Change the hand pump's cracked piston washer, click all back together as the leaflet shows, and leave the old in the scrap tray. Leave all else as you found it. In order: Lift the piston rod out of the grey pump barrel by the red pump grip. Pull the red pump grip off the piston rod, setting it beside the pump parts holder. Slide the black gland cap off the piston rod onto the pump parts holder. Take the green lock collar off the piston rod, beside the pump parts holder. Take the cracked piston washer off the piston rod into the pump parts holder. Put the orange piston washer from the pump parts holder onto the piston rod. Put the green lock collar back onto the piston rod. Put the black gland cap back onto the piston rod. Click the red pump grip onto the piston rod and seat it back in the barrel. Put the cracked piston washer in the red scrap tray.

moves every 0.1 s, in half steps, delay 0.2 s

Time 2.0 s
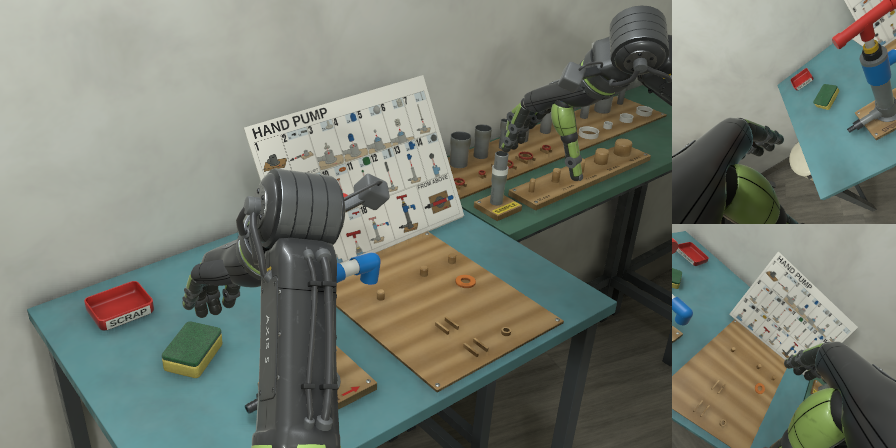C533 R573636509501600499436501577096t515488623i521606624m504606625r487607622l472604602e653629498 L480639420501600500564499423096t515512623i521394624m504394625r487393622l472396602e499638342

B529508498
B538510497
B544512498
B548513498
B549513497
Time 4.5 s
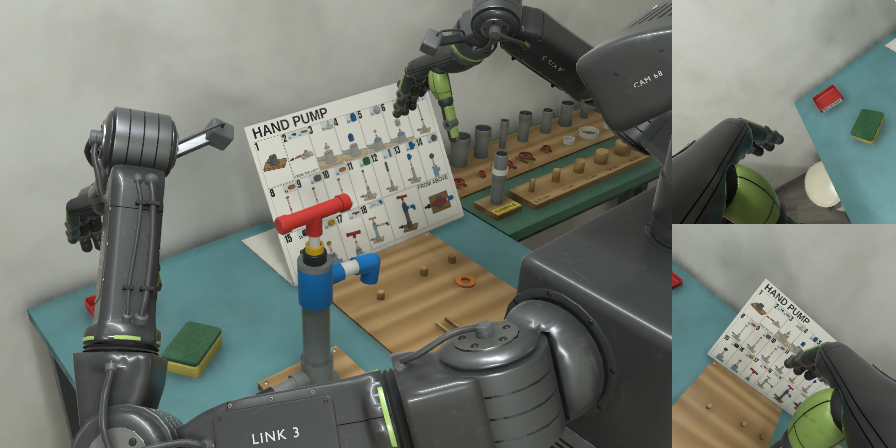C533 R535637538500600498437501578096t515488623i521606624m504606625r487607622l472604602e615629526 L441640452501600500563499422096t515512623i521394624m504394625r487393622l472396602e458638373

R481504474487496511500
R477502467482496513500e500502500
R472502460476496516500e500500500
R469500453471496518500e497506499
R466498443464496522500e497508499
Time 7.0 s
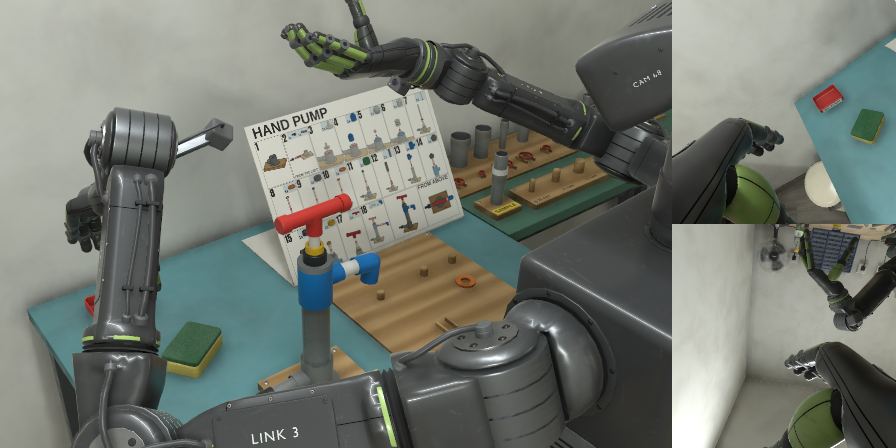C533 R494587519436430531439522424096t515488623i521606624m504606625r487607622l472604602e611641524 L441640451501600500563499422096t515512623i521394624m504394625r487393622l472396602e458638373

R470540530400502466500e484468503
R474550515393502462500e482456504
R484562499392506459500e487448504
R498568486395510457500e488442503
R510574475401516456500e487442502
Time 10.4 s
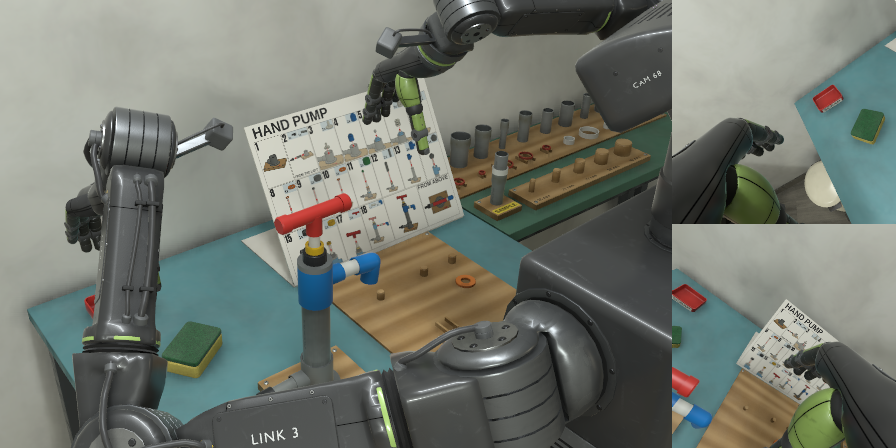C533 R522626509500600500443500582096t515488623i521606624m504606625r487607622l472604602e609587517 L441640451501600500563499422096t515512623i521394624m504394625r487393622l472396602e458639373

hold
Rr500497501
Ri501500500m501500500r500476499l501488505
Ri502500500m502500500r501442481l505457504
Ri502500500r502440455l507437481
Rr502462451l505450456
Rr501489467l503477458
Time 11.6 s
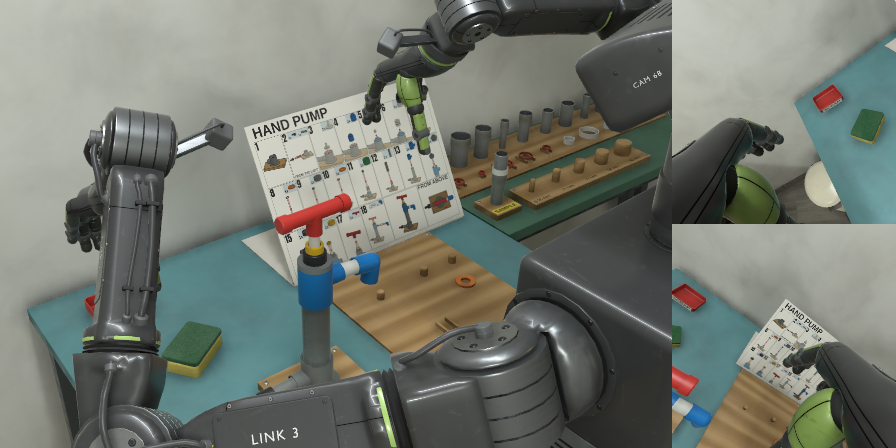C533 R522626509500600500443500582096t515488623i523606624m506606625r490540570l479538562e609587516 L441640451501600500563499422096t515512623i521394624m504394625r487393622l472396602e458639373

Li495500500m501555471r501558481l505543504
Li495500500m502549457r502560455l507563481
Lm502527461r502538451l505550456
Lr502511467l503523458
Lm500502493
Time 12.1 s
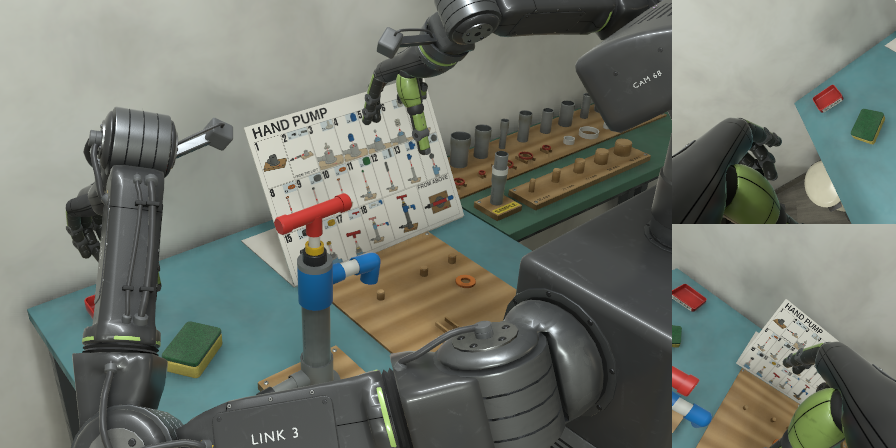C533 R522626509500600500443500582096t515488623i523606624m506606625r490540567l479539560e609587517 L441640451501600500563499422073t515512623i516395624m505453591r489457591l477452597e458639373

Lm500500495l500499491
Lm500500496r500500498l500499496
Lr500499496l500499497
hold
Lr500500498
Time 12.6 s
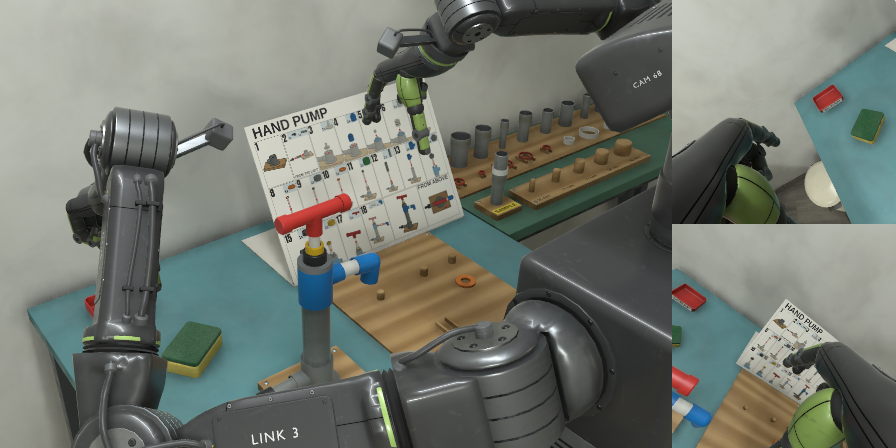C533 R522626509500600500443500582096t515488623i523606624m506606625r490540566l479539560e609587517 L441640451501600500563499422072t515512623i515395624m506456574r490460569l478461560e458639373

Lr500500499
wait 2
R497498495t500508501i501489501m500492500 L513506505504502494500t500492502i500514502
R489500490t500512501i501485501m500488500 L525516510510502489500t500488502i500517502
R479504484t500513501i500487500m500488500 L537530518514504482500t500489501i500515501
R474504479t500512500i500489500m500488500 L546538522517506476500t500489500i500504500
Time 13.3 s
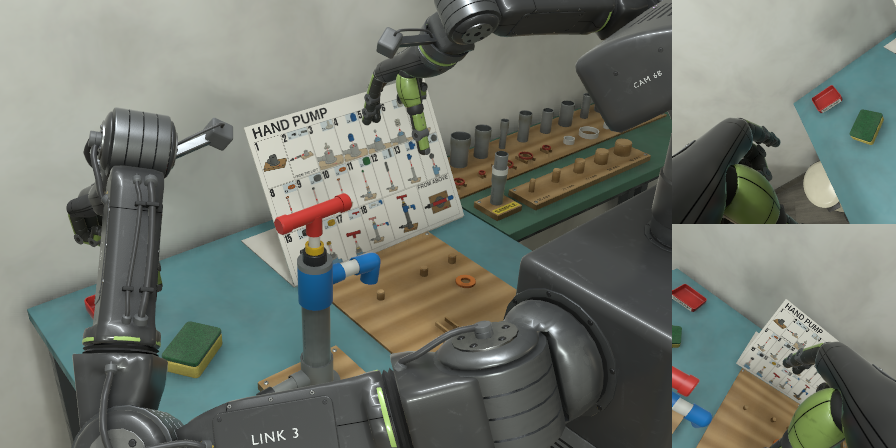C533 R521626509500600500443500582093t515492624i524599626m506602625r490540566l479539560e607587516 L442641452504600502562499422064t515508624i515402625m506456574r490460566l479461560e459640373

R466506476500502500500t500513500i500488500m500488500 L551542524519508471500t500499500i500503500
R462506472t500513500i500487500m500488500 L554544525521508470500t500484500i501518499m500500498r500500498l500500498
R459508469t500512500i500494500m500488500 L557546526523506469500t500497500i500501500m500501500r499500500l501500500
R456508468t500504500i500495500m500495500 L558546528523506469500t500499499m500500501r500500501
R457508470t500502500m501495500e449496473 L556546529521508470500t500504499m500500501r500500501l500500501
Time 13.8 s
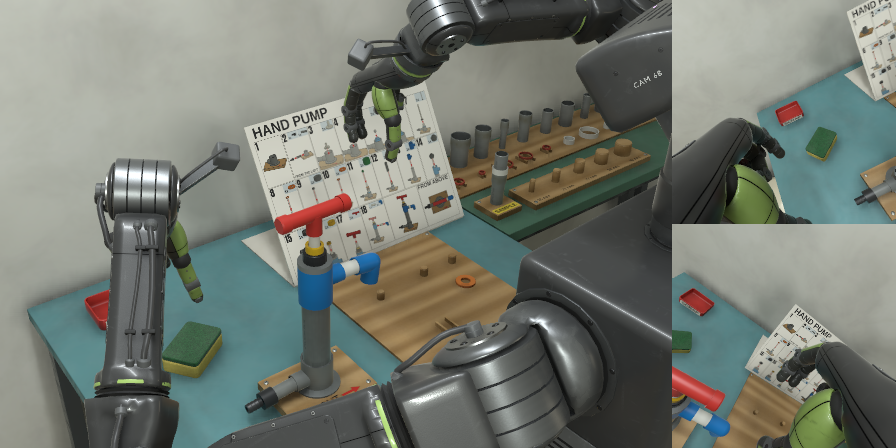C533 R511628502500600500444500583053t515512624i524579625m506583625r490540566l479539560e595587512 L456652459529594517557498418038t515492625i516421626m506456573r490460565l478461559e463651367

R460506472t500498500i500499500m501500500 L555548527522508472500
R468504475t500510499i499496500m500494499r500500499l500500499 L554546525522506472500
R474504479t500503500i500499500m500498500l501500500 L549542523518506473500
R481502484t501512498i500494499m500494498r500500498l500500499 L538532519515506480500
R489502490t500498500i500501500m500501500r499500500l500500501 L528522513509504487500
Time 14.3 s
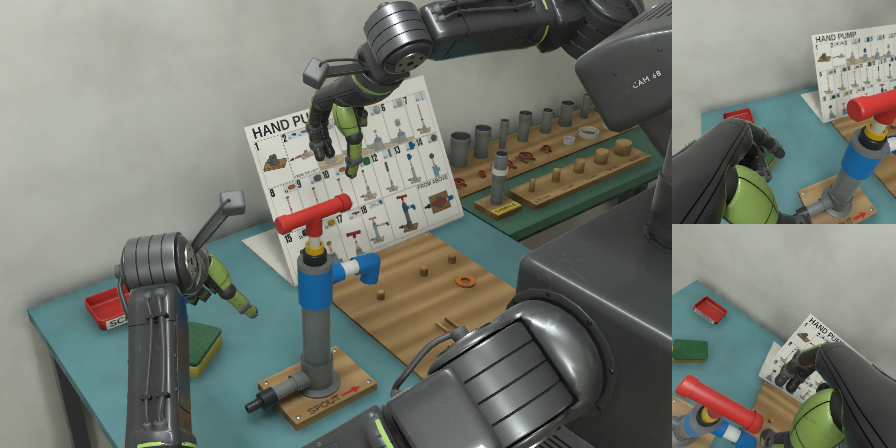C533 R499630495500600500444500583041t515519624i523574625m506575625r490540566l478539559e584586506 L471665467555577532551499414044t515494624i515413626m506456574r490460566l478461560e470665364

R496500495i500502500r500500501 L516510506505500493500
L507500501
hold
hold
hold
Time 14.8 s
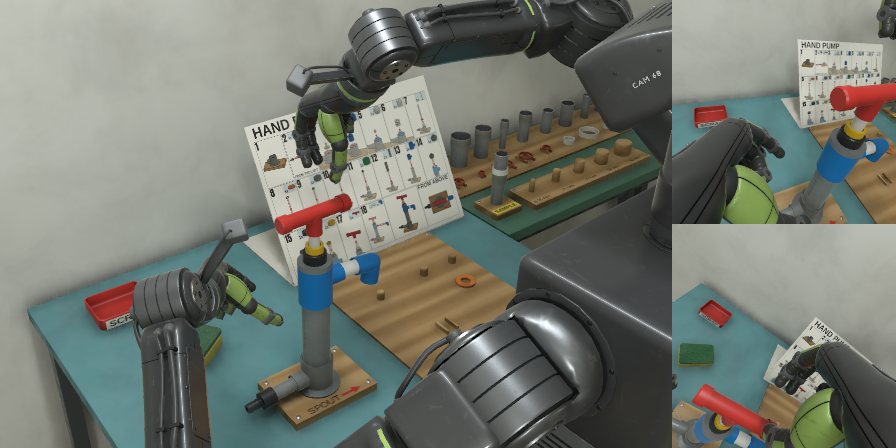C533 R497631493500600500444500583041t515519624i524575625m506575625r490540566l478539560e582587505 L476669469563569536550500413044t515494624i515413626m506456574r490460566l478461560e473669364

Rl500500499
L504498500
L504496500
hold
L504496500
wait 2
R498508492500498500500 L516502515
R494520483 L528508531
R490532478500496500500 L542514551500498500500
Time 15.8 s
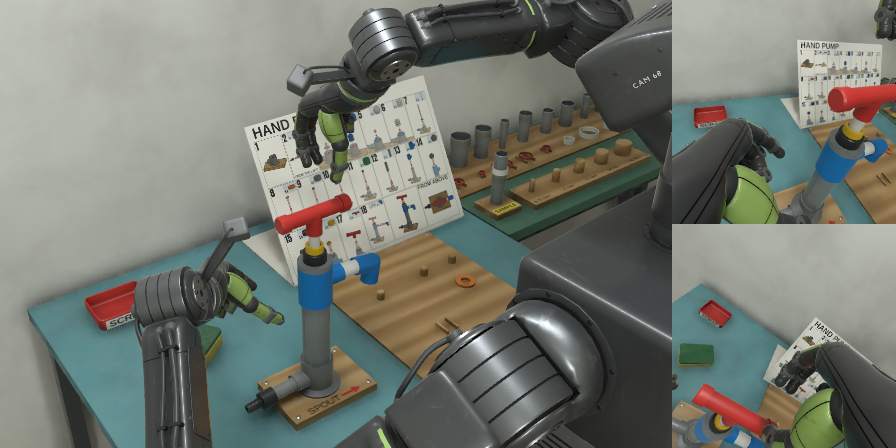C533 R496631493500600500444500583041t515519624i524575625m506575625r490540566l478539559e581587505 L477669470562570536550500413044t515494624i515413626m506456574r490460566l478461560e473670365

R490538478500496500500 L550518563500496500500
R495542485500496500500 L551518560501496502500
R498542492 L545514547501496502500
R503536496e494512501 L536510534
R504526498 L528508522
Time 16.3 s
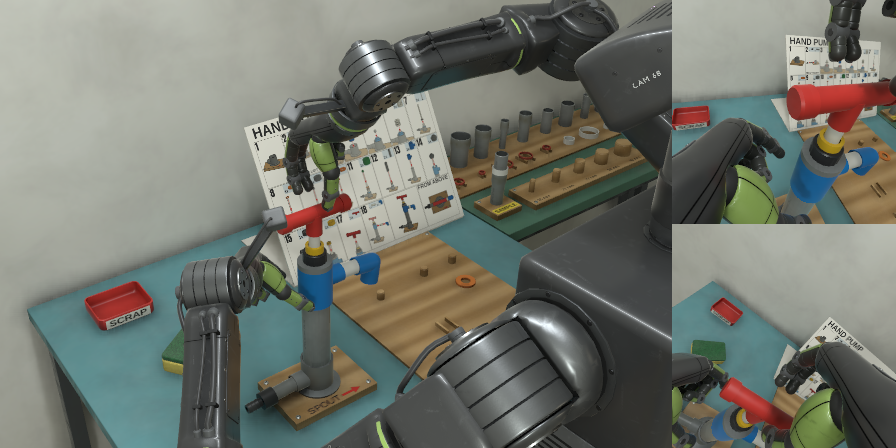C533 R493643488500600500441501580041t515519624i524575625m506575625r490540566l478539559e577592505 L489674485561570537552500414044t515494624i515413626m506456574r490460566l478461560e476676378

R504512498 L516504510
hold
hold
hold
hold
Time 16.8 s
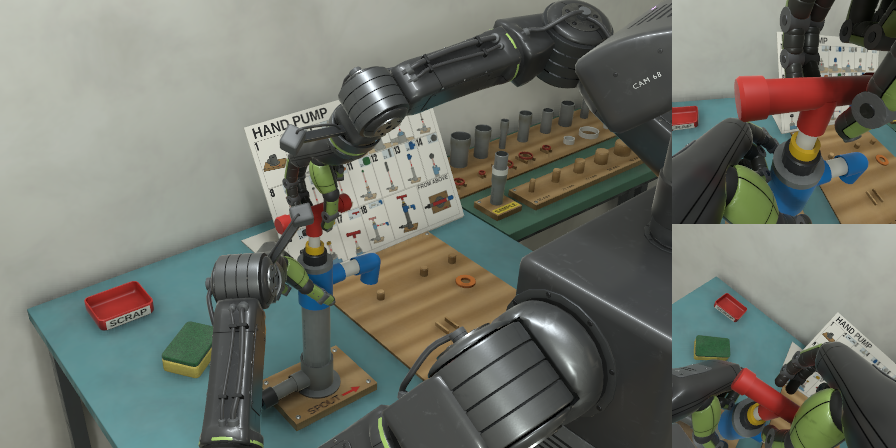C533 R493646488500600500441500580041t515519624i524575625m506575625r490540566l478539559e577593505 L493675488561570537552500415044t515494624i515413626m506456574r490460566l478461560e477677381

Rt500503500i500497500m500497500 Lt500495500i500502500
Rt500504500i500495500m500496500 Lt500493500i500504500
Rt500504500m500496500
Rt500504500i500495500m500496500 Lt500495500i500504500
Ri500496500m500496500 Li500504500
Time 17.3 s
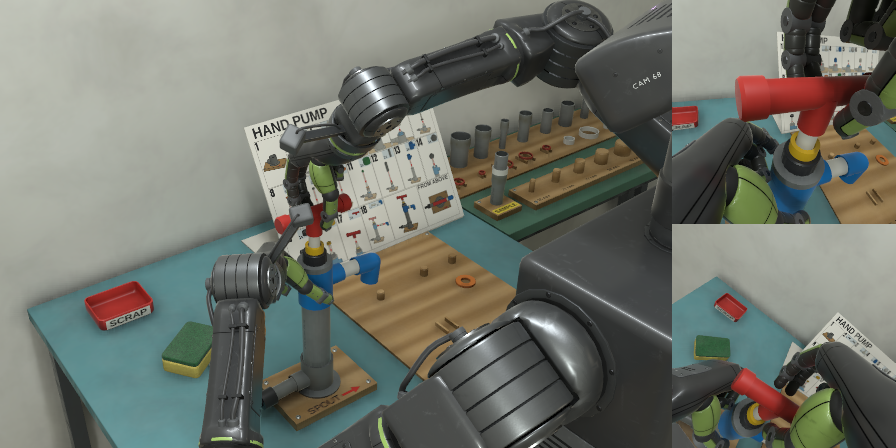C533 R493646488500600500441500580034t515522624i524571625m506572625r490540566l478539559e577593505 L493675488561570537552500415037t515488624i515416626m506456574r490460566l478461560e477677381

Rt500503500i500495500m500496500 Lt500497500i500504500
Rt500503500i500495500m500496500 Lt500497500i500504500
Rt500503500i500495500m500496500 Lt500497500i500505500
Rt500503500i500495500m500496500 Lt500501500i500505500
Rt500504500i500495500m500496500 Li500502500
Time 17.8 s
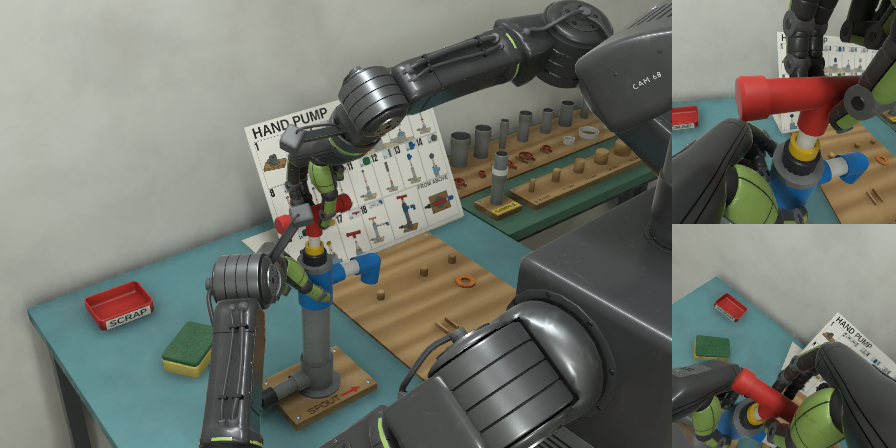C533 R493646488500600500441500580023t515526624i524564625m506566625r490540566l478539559e577593505 L493675488561570537552500415030t515484624i515422626m506456574r490460566l478461560e477677380

Ri500495500m500496500 Lt500493499i500507499m500500499r500500499l501500499
Rt500499500i500501500m500496500 Lt501484498i501515497m500500497r500500497l501500497
Ri500501499m500496500 Lt501477496i502522495
Rt500507498i499495498m500499499r500500499 Lm500500497r500500497l501500497
Rt501517496i499491498m500496498r500500497l501500498 Lt502477496i503522495m500500497r500500497l501500497
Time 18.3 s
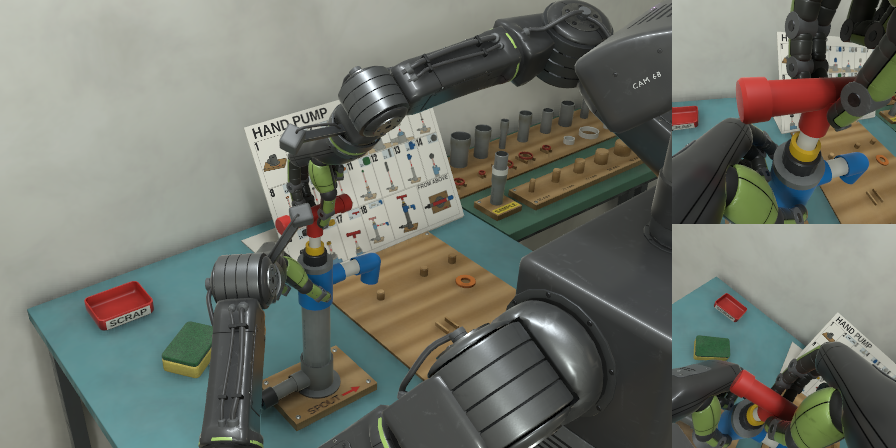C533 R493646488500600500441500580020t515526624i524562625m506561625r490540566l478539559e577593505 L493675488561570537552500415028t515483624i515425625m506456572r490460564l479461557e477677380

Rt501521494i498489498m500494497 Lm500500497r500500497
Rm499493497r500500497l501501497 Lm500500497r500500497l500500498
R504484500i498489496m499492496r500500497 Lm500500497r500500497l500500498
R503462501t503519494r500500497l501500498
R502436499r500500497l500500498 Lt501478495m500500497r500499498l500499498
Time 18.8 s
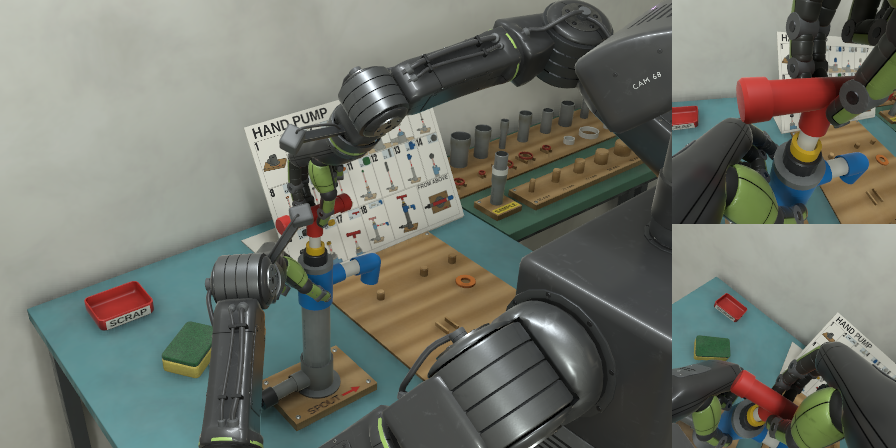C533 R493645488500600500441501580016t514529624i523560626m506561625r490540563l479540556e577593505 L493675488561570537552500415028t515483624i515425625m506456567r490460560l479461554e477677380

R504420498t503521493i498489496m500491496r500500497l500500498
R504420498l500500498
R504432498i498488496r500501497l500501498 Lm500499498r499499499l500499499
R504440498l500501498e503472483
R503440501
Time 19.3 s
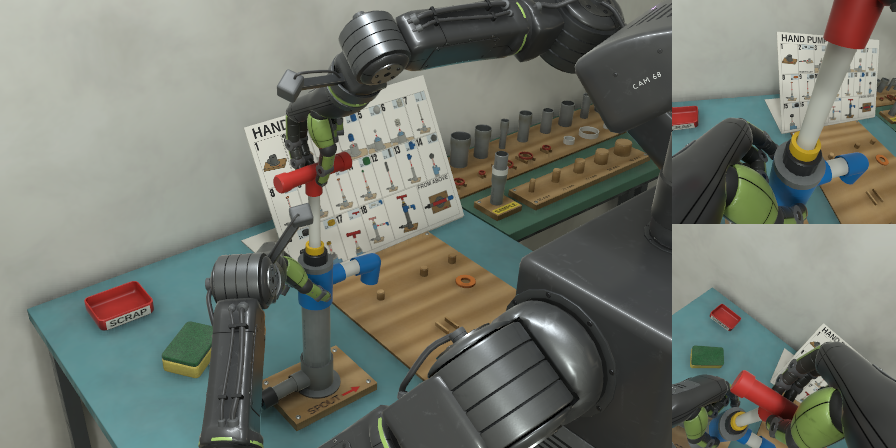C533 R493627488500600500441501580015t515530624i524560625m507560625r491540559l479540553e578586502 L493675488561570537552500415028t515483624i515425625m506456564r490459558l479460552e477677381

R503440501t503521493r499501499l500501499 Lr500499499l500499499
R504442498
R504446498
R504454500r500502499l500500499
R504470500
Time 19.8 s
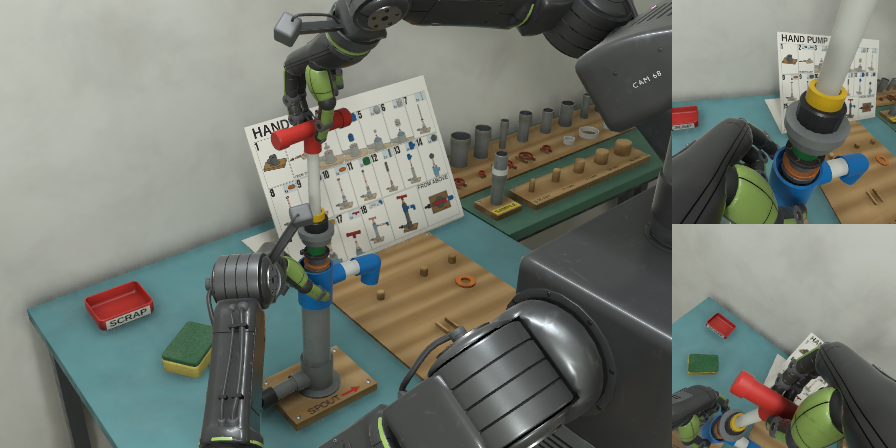C533 R493612488500600500441501580015t515530624i524560626m507560625r490541557l478542551e578579497 L493675488561570537552500415028t515483624i515425625m506455563r490458556l478458551e477677380

R504488498
hold
hold
hold
hold
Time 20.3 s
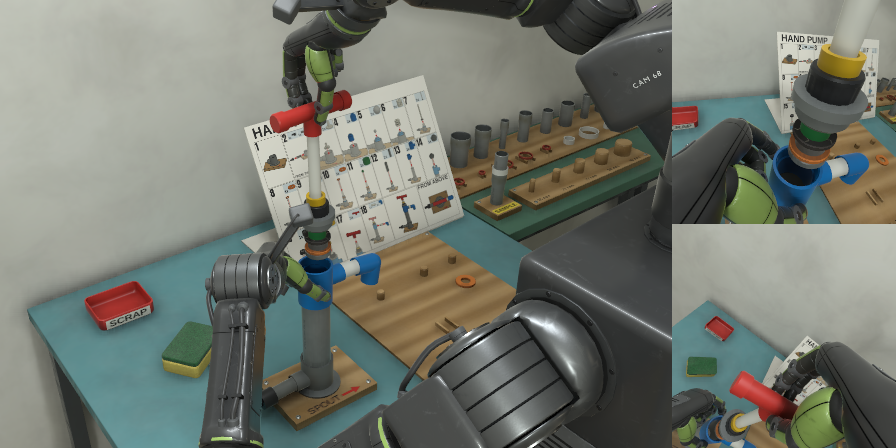C533 R493609488500600500441500580015t515530624i524560626m507560625r490543556l478542551e578578496 L493675488561570537552500415028t515483624i515425625m506455563r490458556l478458551e477677380

hold
R517496507 Lt501483497i502517497r500499500
R532494516 Lt500494499i500506499
R552492526498502501500e542494528 Lt500501500i500499500r500501500
R565492533 Lt500503500i500497500r500501500
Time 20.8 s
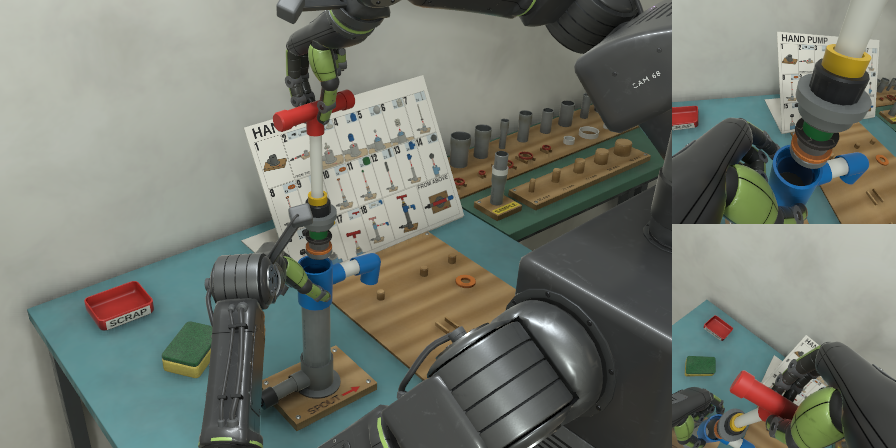C533 R496608489500600500441500580015t515530624i524560626m507560625r490543556l478542551e581578498 L493675488561570537552500415029t515483624i515424625m506455563r490457556l478458551e477677380

R574490538t504521493i498487495m499492497 Lt500505500i500495500
R579490540498502501500 L501498497t500508500i500492500m500501505r500501504l500501503
R580490542 L488498484t500506500i500494500m500502507
R580492542e574508534 L472498469t500503500i500497500m500502508r500501507l501502506
R581494539498502501500e576510530 L458498454m500500506l500501503
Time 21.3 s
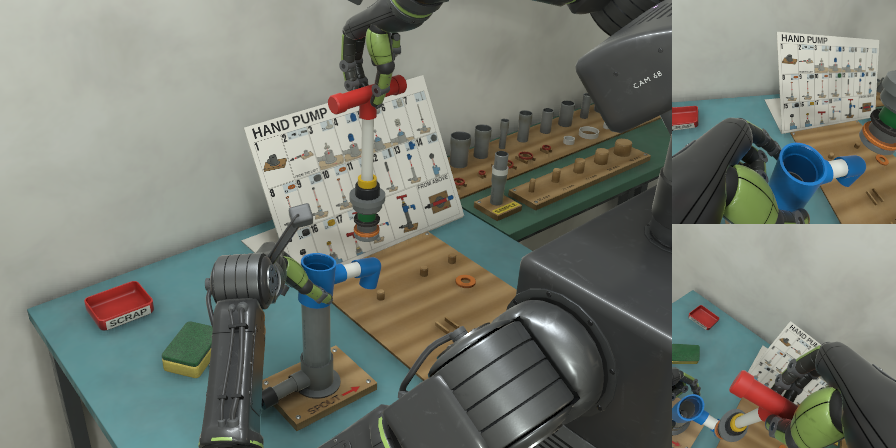C533 R515607500499600499442500582015t515529624i524559625m506560625r490543556l478542551e599579509 L492675487561570537552500415040t515491624i515416625m506457567r490459559l478459553e477677379

R578500538e576516528 L454500445t500499500m500499504r500500504
R574516538e571526528 L478508444r500500502l500500502
R567536534e566534526 L510520447499502498500r500500502
R550560525497502499500e551540524 L541530443501504497500m500500501
R532574516e535540521 L564540439501506497500l500500502
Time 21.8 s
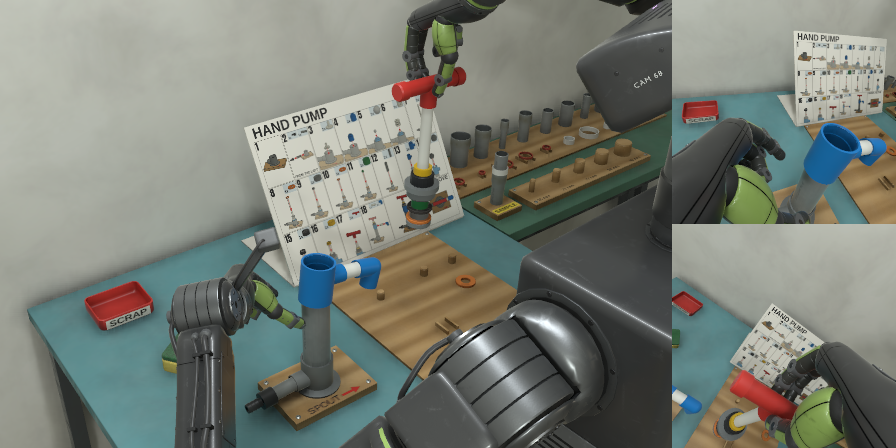C533 R535610510498600498443501582015t515529624i525559625m506560625r490543556l478542551e620585516 L484678473562569537552500414040t515491624i515415625m506456573r490460565l478460557e476674364

R514582507e518538518 L576546446501504497500
R504584500 L583550460503502496500
R502586499 L589552491503498496500l501501501
R502586499 L592550520501496497500
R503586501 L589546542501494497500
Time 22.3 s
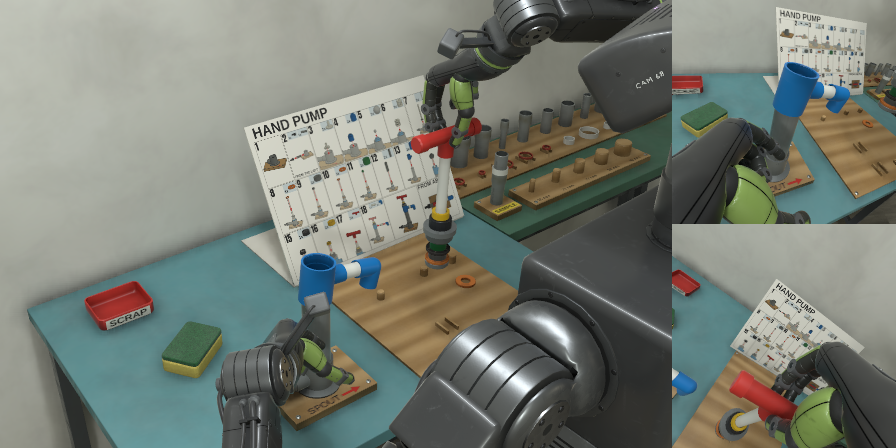C533 R539633512498600497444502583015t515529624i525559625m506560625r490543556l478542551e626596521 L505691461564567538550500414040t515491624i515415625m506457574r490460566l478461559e487679348

R503586501e499536512 L584544555501492497500
R502584499e498534510 L580544561502490499500
R501582497e495534509 L575544564502490499500
R501574497 L563544572502492499500
R501562497 L548544581500494500500
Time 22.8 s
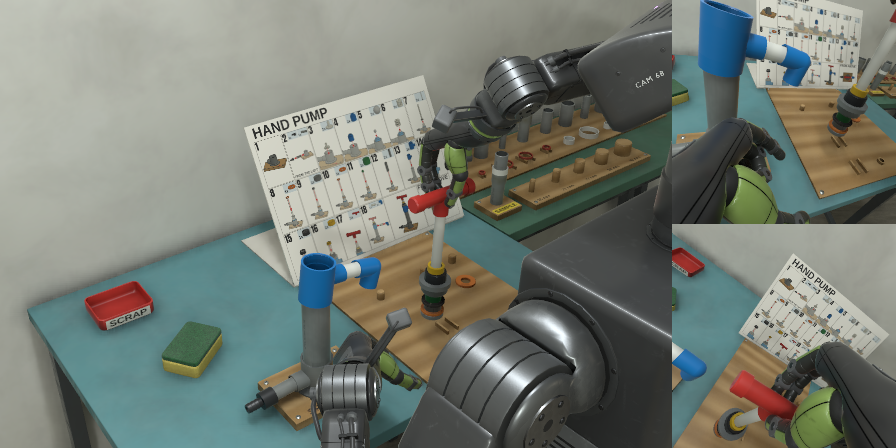C533 R539658512498600497444502583015t516529624i525559625m506560625r490543556l478542551e625606525 L527703476563565543557500418040t515491624i515415625m506457574r490460566l479461560e508696362

R501546497 L529542588500496500500
R501530497 L515536586e513506578
R501520497 L505528566e485496561
R501514497 L497518544e473492542
R500506496t504521493i497486495m500493497 L494508520e481494520
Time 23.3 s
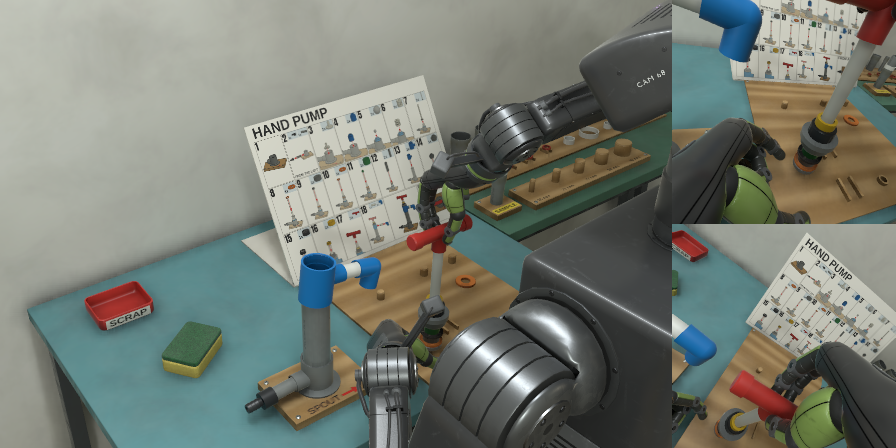C533 R540670513498600497444501583015t516529624i525559625m506560625r490543556l478542551e624612526 L536715500562565545559500419040t515491624i515416625m506457574r490460566l479461560e516701382

L497500504e492496506
hold
hold
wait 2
L496498497
hold
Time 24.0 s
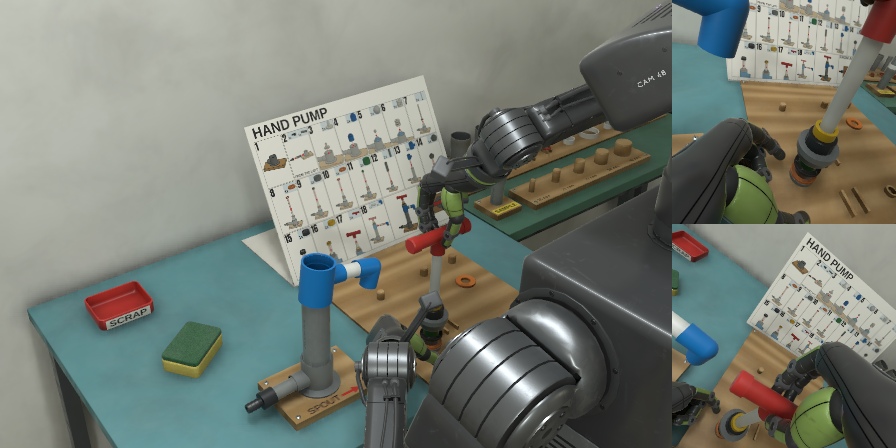C533 R539670512498600497444501583015t516529624i525559626m507560625r490543556l478542551e624612526 L535716502561565545559500419040t515491624i515416625m506457574r490460566l479461560e514700385

hold
L499498498
hold
hold
R504502500 L503504516e491496518
L507510532e485492534
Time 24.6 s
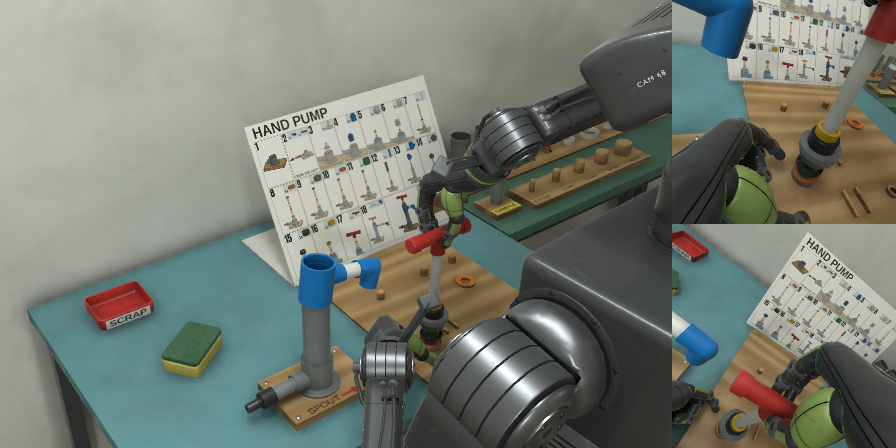C533 R539670512498600497444501583015t516529624i525559626m507560625r490543556l478542551e624612526 L535716501561565545559500419040t515491624i515416625m506457574r490460566l479461560e513700385

R503502501 L509512538e494494538
L512512534e507498534
L515510526e515500526
L517506516e516500519
L512502507e509502509
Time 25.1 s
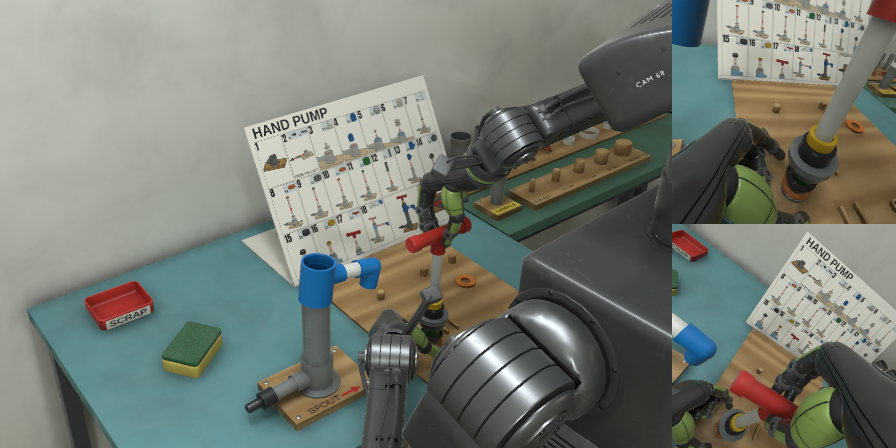C533 R540670513498600497443501582015t516529624i525559626m507560625r490543556l478542551e625612526 L538719511562565545559500419040t515491624i515416625m506457574r490460566l479461560e513699393

hold
Ri496485494m499494498
L499498498
Rt504525492i497484493m499492497 Lt500494500i500506500
Rt505529489i497481492m500490496 Lt500488500i500512500
